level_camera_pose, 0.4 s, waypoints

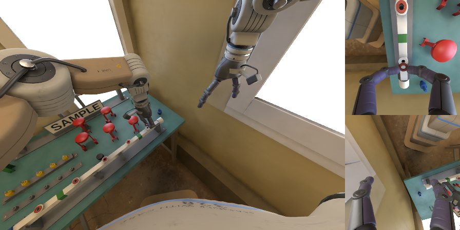R 166 275 316, 0 100 0, -93 0 -36, 126, tips 0 -74 146, 0 74 147. L -128 471 346, 0 100 0, -72 0 69, 12, tips 0 17 130, 0 -12 131. Base. Camera 587, 0 75 66, 100 0 0
R541569329500600500407500464126t500500500i500500500 L468618337500600500428500569012t500500500i500500500 B500500500

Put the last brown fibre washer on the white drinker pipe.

R542569329 L468618336500600500428500569000t500495497i500509496
